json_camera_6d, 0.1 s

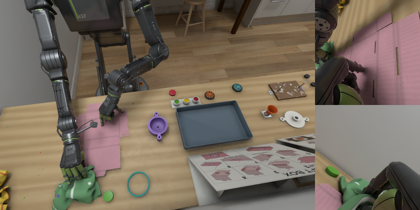R -303 287 659, 20 92 33, 24 28 -93, 1, tips 16 33 123, 21 49 125, 5 48 126, -12 47 122, -28 88 110. L -229 63 821, 16 66 73, 76 -56 33, 71, tips 12 9 123, 15 -109 122, 6 -44 74, -10 -40 66, -21 -39 60. Base. Camera 749, 0 -51 -86
{"right": {"position": [-0.303, 0.287, 0.659], "rotation": [0.950, -0.268, 0.160, 0.236, 0.282, -0.930], "gripper": 0.001, "thumb": [0.016, 0.033, 0.123], "index": [0.021, 0.049, 0.125], "middle": [0.005, 0.048, 0.126], "ring": [-0.012, 0.047, 0.122], "little": [-0.028, 0.088, 0.110]}, "left": {"position": [-0.229, 0.063, 0.821], "rotation": [-0.626, -0.507, 0.592, 0.762, -0.557, 0.330], "gripper": 0.071, "thumb": [0.012, 0.009, 0.123], "index": [0.015, -0.109, 0.122], "middle": [0.006, -0.044, 0.074], "ring": [-0.010, -0.040, 0.066], "little": [-0.021, -0.039, 0.060]}, "base": [0.000, 0.000, 0.000]}

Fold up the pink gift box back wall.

{"right": {"position": [-0.303, 0.288, 0.659], "rotation": [0.950, -0.267, 0.160, 0.236, 0.281, -0.930], "gripper": 0.000, "thumb": [0.019, 0.066, 0.108], "index": [0.019, 0.027, 0.114], "middle": [0.005, 0.037, 0.119], "ring": [-0.012, 0.047, 0.122], "little": [-0.028, 0.089, 0.110]}, "left": {"position": [-0.226, 0.053, 0.837], "rotation": [-0.627, -0.513, 0.586, 0.762, -0.560, 0.326], "gripper": 0.071, "thumb": [0.021, 0.011, 0.123], "index": [0.017, -0.107, 0.123], "middle": [0.006, -0.044, 0.074], "ring": [-0.010, -0.040, 0.066], "little": [-0.021, -0.039, 0.060]}, "base": [0.000, 0.000, 0.000]}
